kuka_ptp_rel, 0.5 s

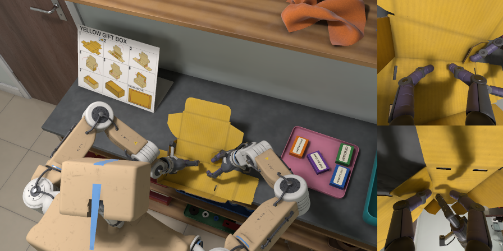R joints 90 27 -109 81 -34 25 -30, 452 -65 40, -3 67 -75, -100 -5 0, 37, tips 0 -26 146, 0 28 147. L joints 101 1 -127 108 -42 -45 -70, 447 23 23, 62 -28 -74, 5 -92 40, 30, tips 0 26 146, 0 -20 145. Torso joints 412. Base. Camera -176 -414 1397, 47 31 -83, 40 -91 -11

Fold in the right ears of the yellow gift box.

R: PTP_REL {A1 0.67, A2 4.38, A3 -0.23, A4 2.12, A5 -0.39, A6 1.89, A7 -1.74}
R: GRIP(39.3)
R: SET_thumb({thumb_x 0.0, thumb_y -1.2, thumb_z 0.5})
L: GRIP(50.1)
L: SET_index({index_x 0.0, index_y -5.5, index_z 0.2})
